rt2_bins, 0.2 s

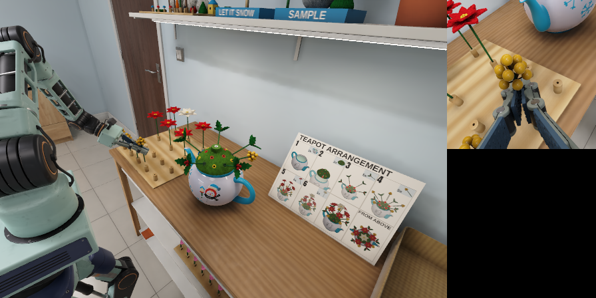R 369 345 128, 69 -48 -54, -57 -82 -1, 2. Base. Camera 136 -513 666, 54 65 -53, 78 -62 4

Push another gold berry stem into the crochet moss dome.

0 128 128 146 128 128 128 255 128 128 128
